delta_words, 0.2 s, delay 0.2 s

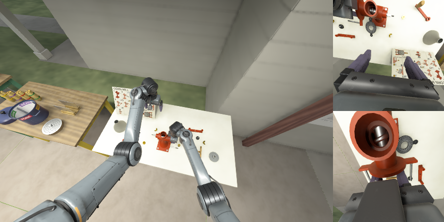R 55 843 269, -2 100 0, 21 1 98, 40. L -88 636 423, 0 100 0, -98 0 22, 94. Base. Camera 1034, 0 85 53, 100 0 0

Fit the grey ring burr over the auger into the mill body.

R right 1 up 1 tipaway 0 L right 0 B500500500
